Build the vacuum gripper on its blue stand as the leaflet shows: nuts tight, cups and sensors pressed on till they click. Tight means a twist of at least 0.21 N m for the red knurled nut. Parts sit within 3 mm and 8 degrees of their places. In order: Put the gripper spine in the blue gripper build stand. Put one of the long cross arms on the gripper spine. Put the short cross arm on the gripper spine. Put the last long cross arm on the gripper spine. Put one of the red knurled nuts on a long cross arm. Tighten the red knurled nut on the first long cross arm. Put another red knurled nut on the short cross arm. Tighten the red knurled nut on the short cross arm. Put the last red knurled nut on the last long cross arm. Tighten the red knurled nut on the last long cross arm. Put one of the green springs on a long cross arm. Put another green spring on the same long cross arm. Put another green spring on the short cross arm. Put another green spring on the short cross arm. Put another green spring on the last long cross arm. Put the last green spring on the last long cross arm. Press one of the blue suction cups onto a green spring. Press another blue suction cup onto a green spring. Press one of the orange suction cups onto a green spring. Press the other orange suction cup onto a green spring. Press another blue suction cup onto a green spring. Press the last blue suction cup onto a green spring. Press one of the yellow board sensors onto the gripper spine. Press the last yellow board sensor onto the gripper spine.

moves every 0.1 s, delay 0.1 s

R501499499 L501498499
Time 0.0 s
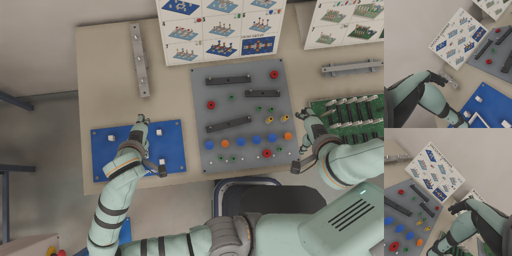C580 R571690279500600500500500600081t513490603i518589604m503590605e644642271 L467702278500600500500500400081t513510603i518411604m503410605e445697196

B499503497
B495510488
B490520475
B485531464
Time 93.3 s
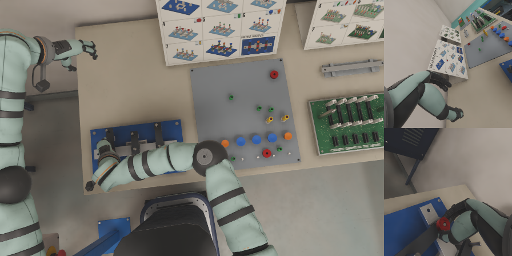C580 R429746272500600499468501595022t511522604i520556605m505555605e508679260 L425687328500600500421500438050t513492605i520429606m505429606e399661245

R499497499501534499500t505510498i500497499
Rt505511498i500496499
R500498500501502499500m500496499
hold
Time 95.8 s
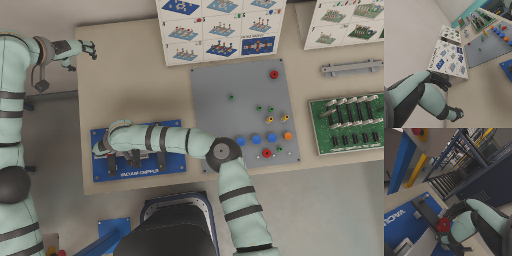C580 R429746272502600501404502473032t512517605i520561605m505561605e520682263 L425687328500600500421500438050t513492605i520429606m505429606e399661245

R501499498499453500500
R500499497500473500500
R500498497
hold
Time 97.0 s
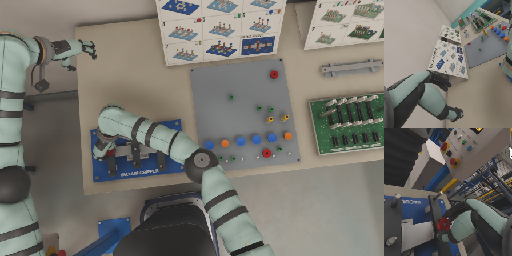C580 R429746272501600500428501431024t512520605i520557605m505557605e506689257 L425687328500600500421500438050t513492605i520429606m505429606e399661245

R501499500501544500500t502512497i500496499m500497498e538488517
R502499499500548501500t503514496i500494498m500495498
R502498498500546501500i499494499
R501498497500543501500t502513497i499492499m500494499e503468506
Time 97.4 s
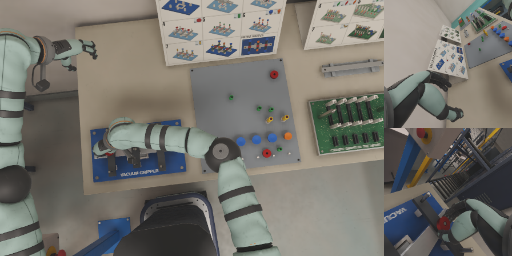C580 R429746273502600501400502495022t511523604i520558605m505556604e520679264 L426687328500600500421500438050t513492605i520429606m505429606e399661245

R500498496500540501500e501490502
R500498497500540501500e501516498
R500498499501545501500t504513496m500495498
R500498499502551500500t505512497i499495498m500496498
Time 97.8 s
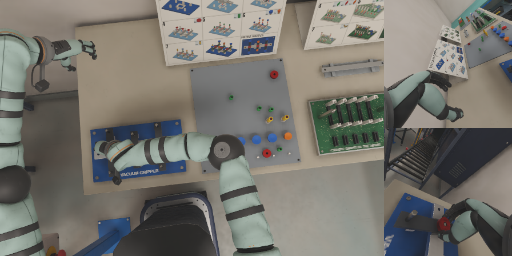C580 R429746272501600499412501548021t510522604i521557605m505556605e521678264 L425687328500600500421500438050t513492605i520429606m505429606e399661245

R500498499502554500500t505510498m500497499
R499498499501555500500i498496499e463506486
R499498500501554500500t503512497i498495499
R499498500502553499500t504513497i499494499m500496499e455498477
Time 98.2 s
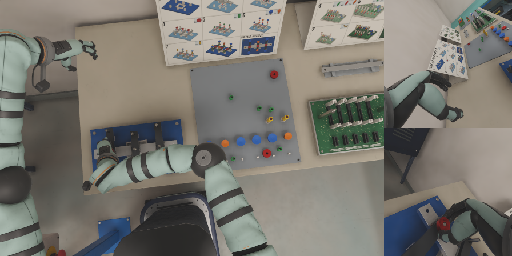C580 R429746272499600499485501599022t511521604i519557605m505555605e505682258 L425687328500600500421500438050t513492605i520429606m505429606e399661245

R499497499502536499500
R499497499502514499500i500495499
Rt505511497m500496498
Ri499496499
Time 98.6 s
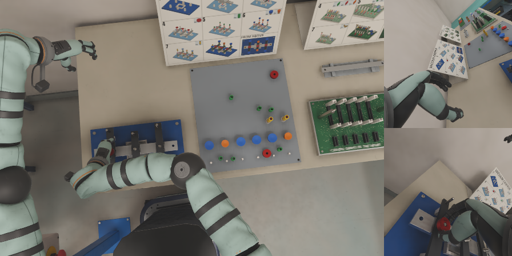C580 R429746272500600501518499598022t510522604i520557605m505556605e497681254 L425687328500600500421500438050t513492605i520429606m505429606e399661245

R501499499500500500500t506510498m500497499
hold
R500498499
hold
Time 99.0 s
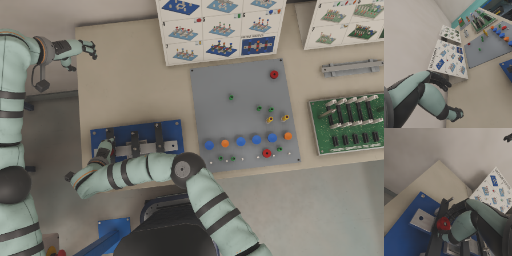C580 R429746272499600501518500598022t512522604i520557605m505556605e497681254 L425687328500600500421500438050t513492605i520429606m505429606e399661245

Rt504509498
R499498500500499499500t502504499i500498499m500498499
R499498500500498499500t500499500i500501500m500501500
R499498500500497499500
R499498500500496499500t501499500i500502500m500502500
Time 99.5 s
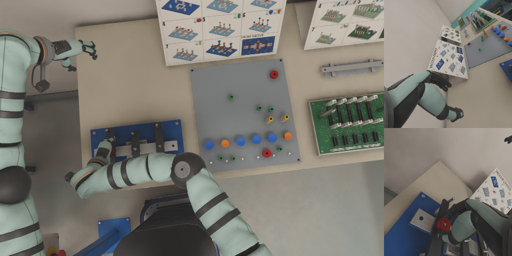C580 R429746272500600501516499599024t511520604i520558605m505557605e497681254 L425687328500600500421500438050t513492605i520429606m505429606e399661245

R500498499500482500500t501499500i500503500m500502500
R501498499500461500500t501498500i500503500m500503500
R502499499499450499500i500501500e539499519
R503499500499447500500
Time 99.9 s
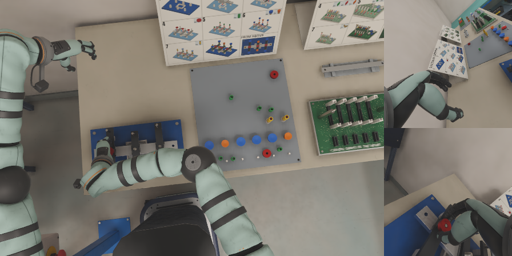C580 R429746272501600500466500594030t511518604i520561605m505560605e508681259 L425687328500600500421500438050t513492605i520429606m505429606e399661245

R502498500499445500500t501499500m500501500
R502499499499445500500e528492510
R501499499499449500500
R501498500499454501500e506487503
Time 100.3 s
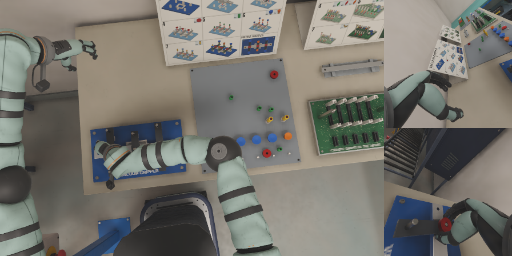C580 R429746272502600501408502539031t512518604i520561605m505561605e520678264 L425687328500600500421500438050t513492605i520429606m505429606e399661245

R500497501499457501500
R500497502500456500500e499527495
R501498500499453500500
R501498499498449500500
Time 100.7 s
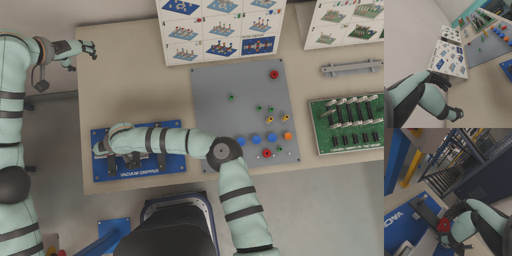C580 R429746272502600501402502481031t512517604i520561605m505561605e520681263 L425687328500600500421500438050t513492605i520429606m505429606e399661245

R500498499499447500500
R501499497499464501500
R501499496500486500500
hold
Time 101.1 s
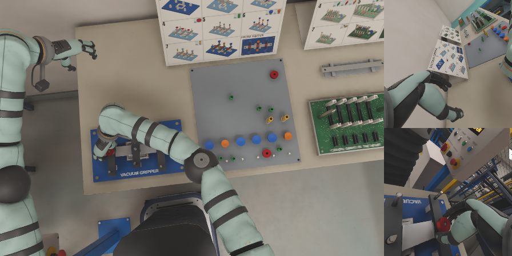C580 R429746272500600500432500427031t512517604i520561605m505561605e505689256 L425687328500600500421500438050t513492605i520429606m505429606e399661245

hold
hold
hold
R501498499500501500500t500505500i500496500m500496500
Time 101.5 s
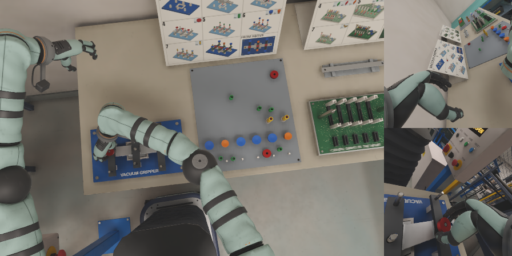C580 R429746272501600501432501427031t512517604i520561605m505561605e505688256 L425687328500600500421500438050t513492605i520429606m505429606e399661245

R501497498500502501500
R501498498500504501500t500505500i500496500m500496500
R502498499500508500500t501504499i500499500m500499500
R502498499500526500500t501508498i500498499m500498499e526497512
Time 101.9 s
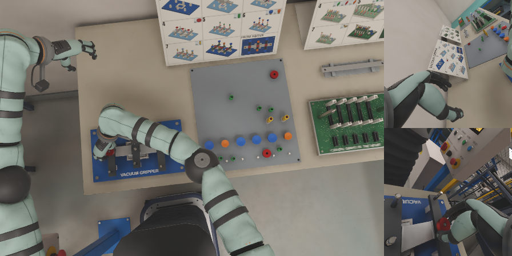C580 R429746272500600500428500431024t512520605i520557605m505557605e506689257 L425687328500600500421500438050t513492605i520429606m505429606e399661245

R502499499500544500500t501510498i500496499m500497499
R502498499500548501500t502511498i499495499m500497499
R501498498500545501500t503511497i499494499m500497499
R501498497500543501500t503512496i499493498m500496498
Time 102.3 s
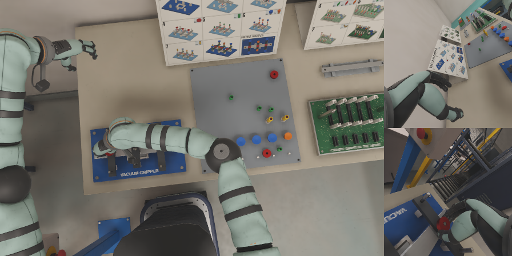C580 R429746272501600501401501486022t512523604i520558605m505556605e519684263 L425687328500600500421500438050t513492605i520429606m505429606e399661245

R501499497500541501500t503514496i499491498m500494498e501487502
R500499497500540500500e502515498
R500498498500545500500
R500498499501551501500
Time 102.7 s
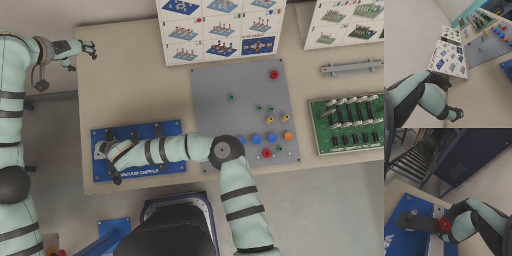C580 R429746272501600499417501556021t511523604i520557605m505556604e520680263 L425687328500600500421500438050t513492605i520429606m505429606e399661245

R500498499501554501500
R499498499501555500500
R499498499501555499500e457503481
R499498499501553499500t505514497i499494498m500496499e454496478
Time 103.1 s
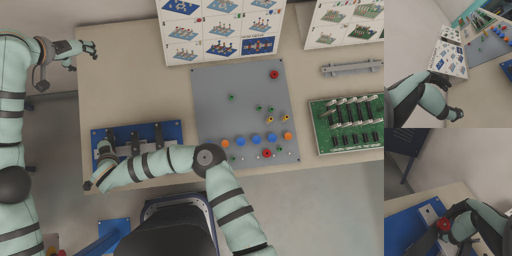C580 R429746272499600499475501597021t510522604i520556605m505555604e510683260 L425687328500600500421500438050t513492605i520429606m505429606e399661245

R499497499501536499500
R500497499501514499500
Rt507513497i499495499m500496499
Rt507512498
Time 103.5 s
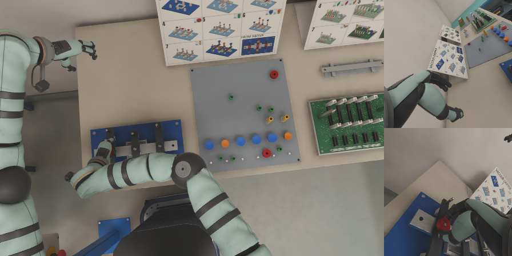C580 R429746272499600500518500598021t510522604i520556605m505556605e497682254 L425687328500600500421500438050t513492605i520429606m505429606e399661245

R501498499500500500500t507511498m500497499
hold
hold
hold
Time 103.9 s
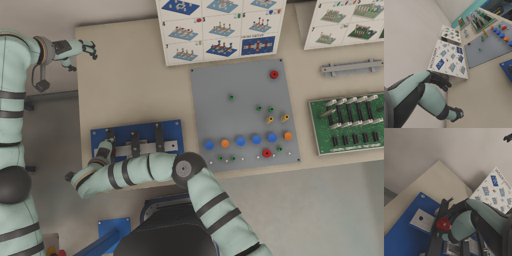C580 R429746272499600500518500598022t512522605i520557605m505556605e498682254 L425687328500600500421500438050t513492605i520429606m505429606e399661245

hold
R499498500500499499500t502505499i500497499m500498499
R499498500500498499500t499500500i500500501m500500501
R499498500500497499500t500499500i500501500m500501500
R500499499500492499500t501499500i500502500m500502500
R501499499500474499500t502499500i500503500m500502500
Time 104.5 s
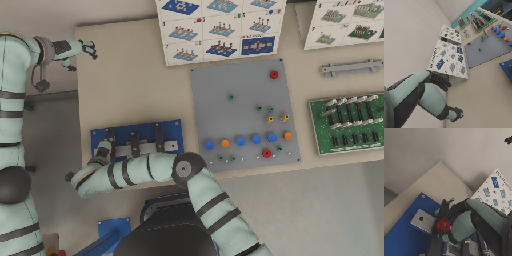C580 R429746272499600501515499599024t510520605i520558606m505557606e498682254 L425687328500600500421500438050t513492605i520429606m505429606e399661245

R501499499499455499500t501498500i500504500m500503500
R502499499499447500500t501497500i500502500m500503500e540499519
R503498499500446500500
R502498499500446500500
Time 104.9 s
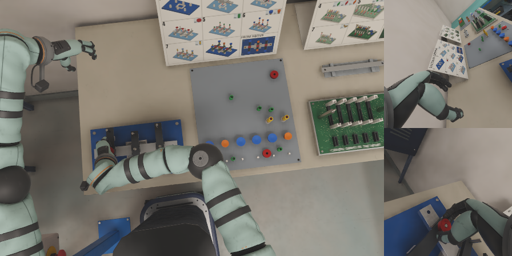C580 R429746272500600500458500591030t512518605i520561606m505560606e510681260 L425687328500600500421500438050t513492605i520429606m505429606e399661245

R502499499499446500500t500500499
R501499499499450500500e512484505
R500497501499456501500t500501500
R500497502499457501500
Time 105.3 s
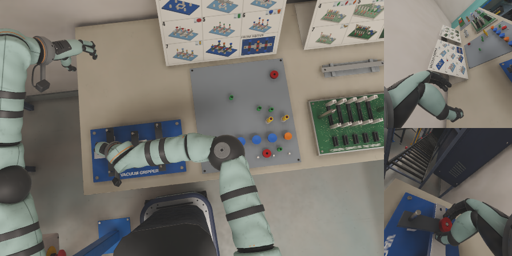C580 R429746272502600501403501525031t512517604i520561606m505561605e520676264 L425687328500600500421500438050t513492605i520429606m505429606e399661245

R500498501499454500500
R501498499499451500500
R501498498499448501500
R500498498499453501500
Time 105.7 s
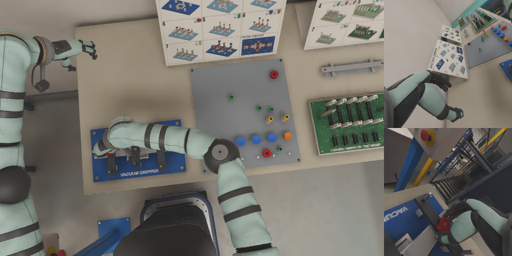C580 R429746272501600501407502464031t513518605i520561606m505561605e517686261 L425687328500600500421500438050t513492605i520429606m505429606e399661245

R500498497499473500500
hold
hold
hold
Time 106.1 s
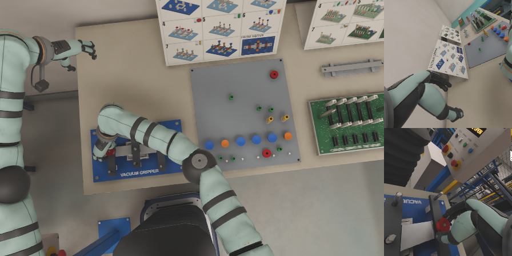C580 R429746272500600500432500427031t513518605i520561606m505561605e505688256 L425687328500600500421500438050t513492605i520429606m505429606e399661245

hold
R502499499501501500500t500502500i500498500m500498500
R501499498501502501500t500505500i500494500m500495500
R502499498500503500500t500502500i500498500m500499500
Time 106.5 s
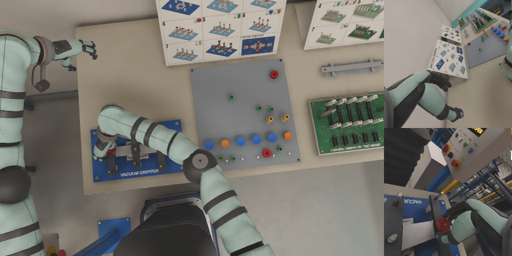C580 R429746272500600500431500428030t513518605i520561606m505561605e505688256 L425687328500600500421500438050t513492605i520429606m505429606e399661245

R502499499500508500500t500506499i500497499m500497499
R501498499500526500500t501511497i499495498m500496498
R502498500500544500500t502515496i499493498m500493498
R502498499500548501500m500495498e531479516
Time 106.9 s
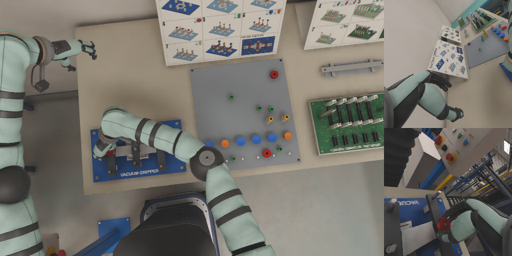C580 R429746272501600501418501443023t512521604i520557605m505557605e512688259 L425687328500600500421500438050t513492605i520429606m505429606e399661245

R501498498500545501500t502514496i499492498m500495498
R501498498500543501500e503468507
R501498497500541501500e502491502
R501498497500540500500e500510498
